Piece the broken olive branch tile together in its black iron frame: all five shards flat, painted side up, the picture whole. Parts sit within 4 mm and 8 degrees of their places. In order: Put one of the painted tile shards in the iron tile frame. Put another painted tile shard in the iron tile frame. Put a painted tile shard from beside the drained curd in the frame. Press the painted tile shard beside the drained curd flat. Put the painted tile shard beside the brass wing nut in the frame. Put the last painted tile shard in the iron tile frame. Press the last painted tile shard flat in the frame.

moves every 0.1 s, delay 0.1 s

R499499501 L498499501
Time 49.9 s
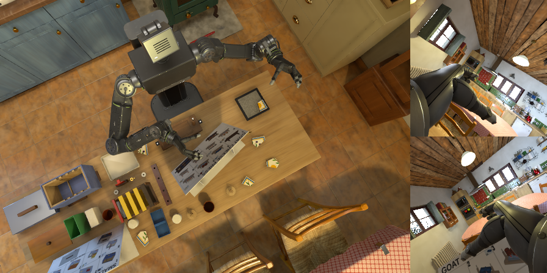C580 R496749284599511508511471405081t513490603i518589604m503590605r489590602l476588586e389795291 L580715341481500402407533518080t513510603i518411604m503411605r489410602l476412586e570792418

Lm500501500
Li498500500m500516499r500509501l500502501
Li497500500m500537488r500536496l502520506
Li496500500m501547468r502554473l505545497
Li497500500m502535463r502544457l506552473
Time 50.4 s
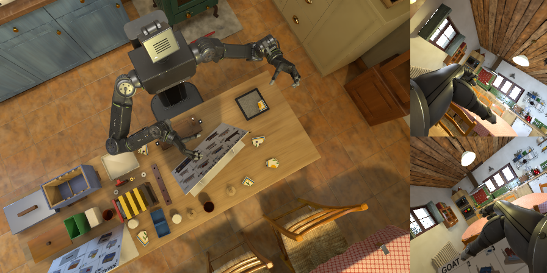C580 R496749284599511508511471405081t513490603i518589604m503590605r489590602l476588586e389795291 L580715341481500402407533518068t513510603i515411604m504448593r489447597l478434591e570792418

Lr502520462l504533460
hold
Lm500501494l500500488
Lr500500498l500499497
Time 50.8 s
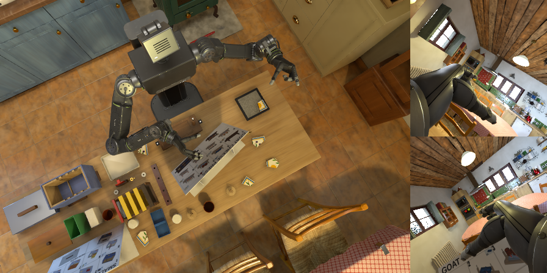C580 R496749284599511508511471405081t513490603i518589604m503590605r489590602l476588586e390795291 L580715341481500402407533518060t513511603i513411604m505463566r491467559l482468552e570792418

Lm500500497r500500498l500500498 B499501497
B497505488
R498500501 Lr500500498 B494510476
B491515464
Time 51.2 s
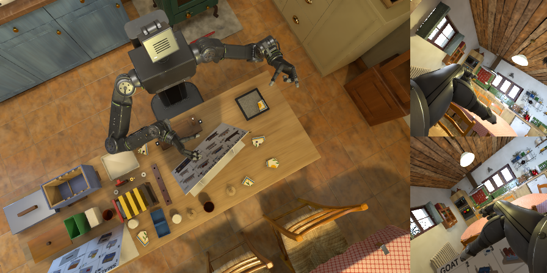C580 R492750284599511503506471404081t513490603i518589604m503590605r489590602l476588586e387795295 L579714337476500403408533523061t513511603i513411604m505463563r491467557l482468550e572792416

B488520454
B486524444
B484527436
B482530429
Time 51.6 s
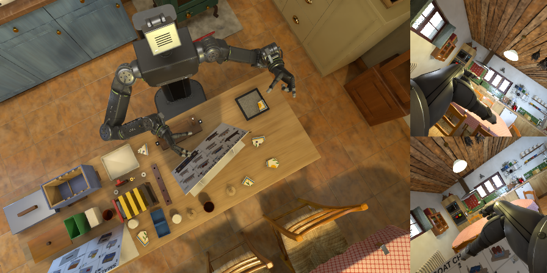C580 R481750287599511489492471405081t513490603i518589604m503590605r489590602l476588586e378795315 L575714327462500407413533536061t513511603i513411604m505463563r491467556l482468550e580792405

B481532424
B481534422
R500499501 B481534421
B482533422
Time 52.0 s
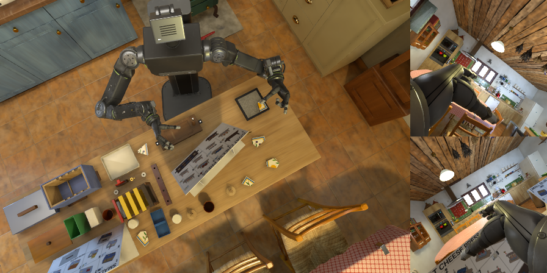C580 R465750296594511467471471409081t513490603i518589604m503590605r489590602l476588586e371795346 L565714313442500418423533555061t513511603i513411604m505463563r491467556l482468550e588792388

B482532425
B483530430
B484527436
B486523445
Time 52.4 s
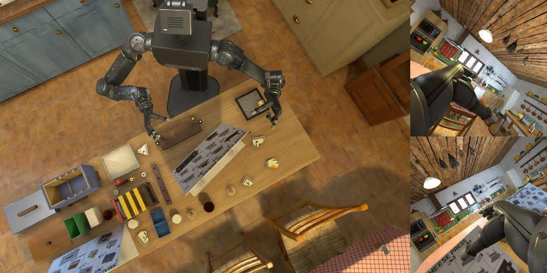C580 R453749306584511448453471417081t513490603i518589604m503590605r489590602l476588586e371795374 L555715302426500432436533569061t513511603i513411604m505463563r491467556l482468550e592792370

B489519455
B492515465
B494510477
B497504489
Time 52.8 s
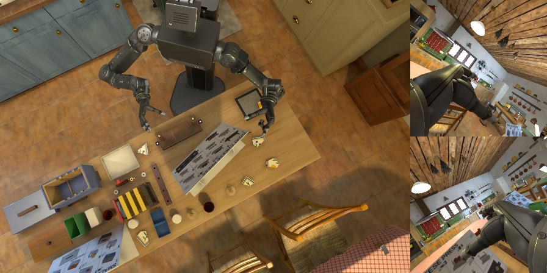C580 R447750312578511439443471423081t513490603i518589604m503590605r489590602l476588586e373795389 L548715296419500441444533576061t513511603i513411604m505463563r491467556l482468550e592792361

hold
hold
L499499501
hold
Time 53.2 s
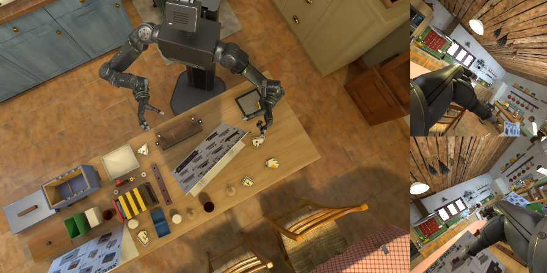C580 R446750312578511438443471423081t513490603i518589604m503590605r489590602l476588586e373795390 L547715297419500441445533576061t513511603i513411604m505463563r491467556l482468550e592792360

hold
hold
hold
L502502489501501497500t500498500i500501500
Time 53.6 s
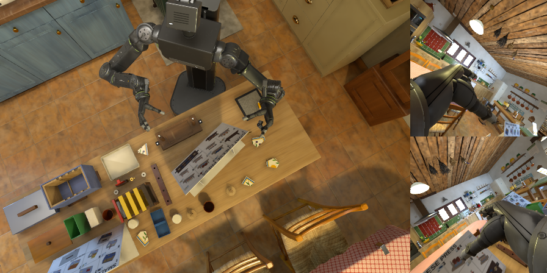C580 R447749312578511438443471423081t513490603i518589604m503590605r489590602l476588586e373795389 L547715296419500441445533576060t513511603i513411604m505463563r491467556l482468550e592792360

L506506476501502494500t500493501i500507501
L509517463503504490500t500488501i500509501
L512528456503505487500t500492501i500508501
L512538453504506483500t500494500i500507500
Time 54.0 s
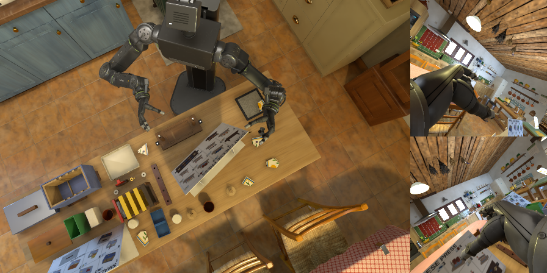C580 R447749312578511438443471423081t513490603i518589604m503590605r489590602l476588586e373795389 L550719286417509445451536579046t513500604i513420605m505463563r491467556l482468550e593790361

L512544454505507481500t500495501i500506501
L511546458506507479500t501480500i501520500m500500498r500500498l500499498
L509546463506507478500t500497500i500504500m500500499r500500499l500499500
L508545467506508477500t501483498i501517498m500500498r500499498l500500499
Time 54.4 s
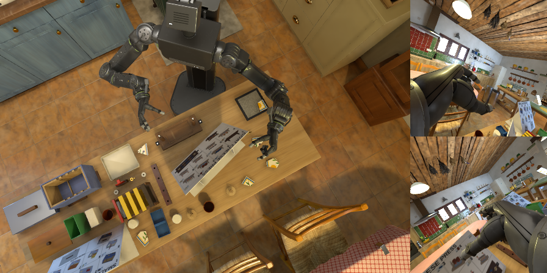C580 R447750312578511438443471423081t513490603i518589604m503590605r489590602l476588586e373795389 L554737270418534454469541586028t513489605i514433606m505463561r492467555l482467550e595787361

L507543471506508476500t499508499i499490499m500500501r500500501l501500501
L506542473506508476500i499491500r500500501
L505541476506508476500
L504540477506508477500
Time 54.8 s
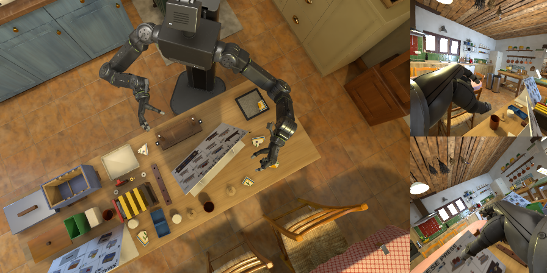C580 R447749312578511438443471423081t513490603i518589604m503590605r489590602l476588586e373795389 L556750262425555463486541590036t512494604i513426606m505463562r492467556l482467550e596780359

L504540479506508477500t500502500
L503541480506508477500
L502541481506508476500
L501543481506508476500
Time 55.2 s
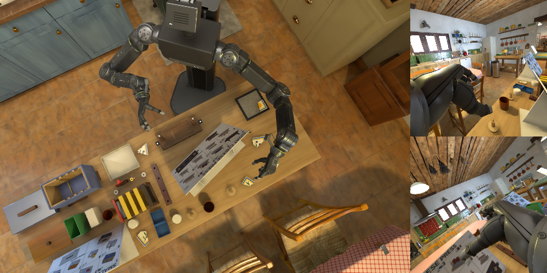C580 R447750312578511438443471423081t513490603i518589604m503590605r489590602l476588586e373795389 L558764255439575475505536593039t512496604i513426606m505463562r492466556l482467550e593778352

L501543482506508476500
L501546483506508477500
L501548484506508477500
L500551484506508477500
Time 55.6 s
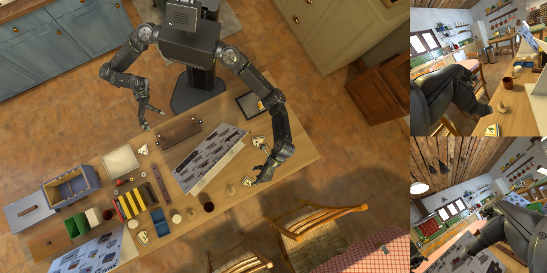C580 R447750312578511438443471423081t513490603i518589604m503590605r489590602l476588586e373795389 L559782248461591487524524594039t512496604i513426606m505463562r492466556l482467550e586778345

L500555485505508477500
L500560486505508477500
L500564488505508478500
L499564490505507480500
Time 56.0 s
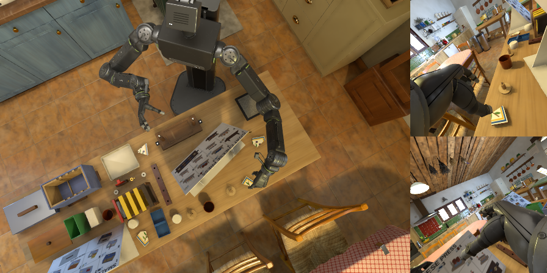C580 R447750312578511438443471423081t513490603i518589604m503590605r489590602l476588586e373795389 L560803244484599496537510592039t512496604i513426606m505463562r492466556l482467550e579780339

L499561493504506483500
L499553496503504487500
L499544499502503490500
L499528500
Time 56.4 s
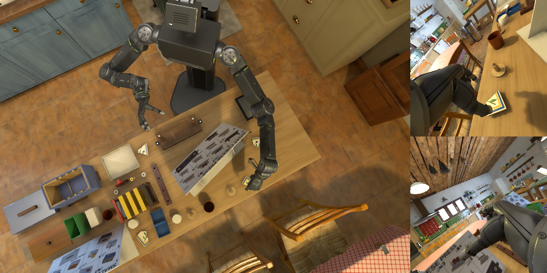C580 R447750312578511438443471423081t513490603i518589604m503590605r489590602l476588586e373795389 L561819242498600500542501591039t512496604i513426606m505463562r492466556l482467550e574784336

hold
hold
hold
hold
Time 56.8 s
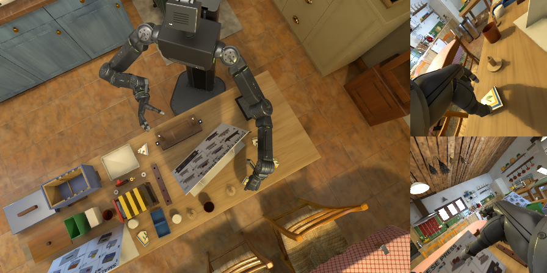C580 R447750312578511438443471423081t513490603i518589604m503590605r489590602l476588586e373795390 L561823242500600500543500590039t512496604i513426606m505463562r492466556l482467550e573785336

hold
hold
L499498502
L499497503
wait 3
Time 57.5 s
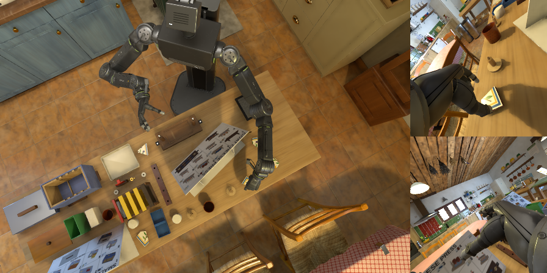C580 R447749312578511438443471423081t513490603i518589604m503590605r489590602l476588586e373795390 L561822242500600500543500590039t512496604i513426606m505463562r492466556l482467550e574785336

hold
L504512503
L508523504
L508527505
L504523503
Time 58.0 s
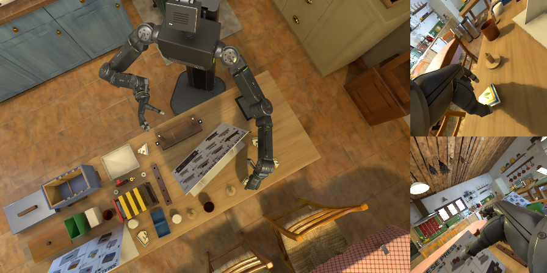C580 R447750312578511438443471423081t513490603i518589604m503590605r489590602l476588586e373795390 L562828243500600500543500590039t512496604i513426606m505463562r492466556l482467550e573787337

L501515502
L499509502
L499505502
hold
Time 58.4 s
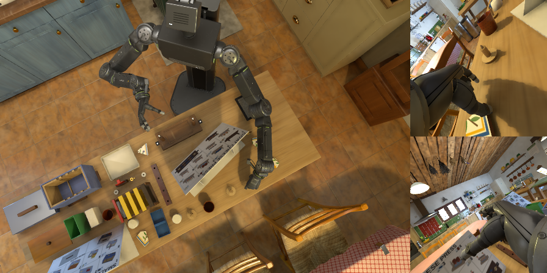C580 R447750312578511438443471423081t513490603i518589604m503590605r489590602l476588586e373795390 L563832243500600500543500590039t512496604i513426606m505463562r492466556l482467550e573789337

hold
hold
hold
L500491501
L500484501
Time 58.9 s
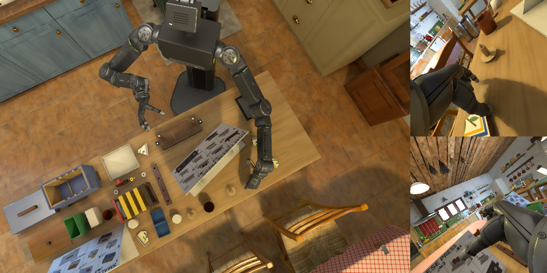C580 R447750312578511438443471423081t513490603i518589604m503590605r489590602l476588586e373795390 L563832243500600500543500590039t512496604i513426606m505463562r492466556l482467550e573789337

L500478502
L500478502
L499483502
hold
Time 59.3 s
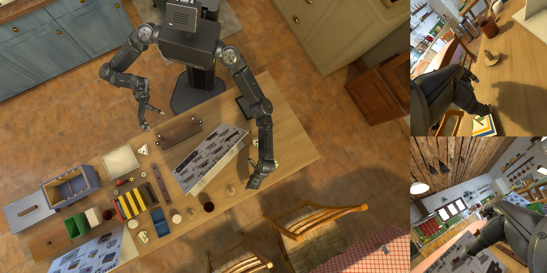C580 R447749312578511438443471423081t513490603i518589604m503590605r489590602l476588586e373795390 L563826243500600500543500590039t512496604i513426606m505463562r492466556l482467550e574787337

L499495501
hold
hold
hold
L504491504
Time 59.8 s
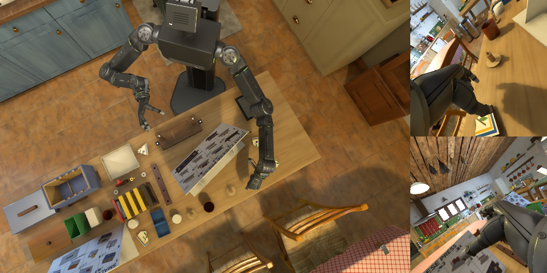C580 R447750312578511438443471423081t513490603i518589604m503590605r489590602l476588586e373795390 L563825243500600500543500590039t512496604i513426606m505463562r492466556l482467550e574786337

L510483507
L521480512
L530485516
L531496516e518494512
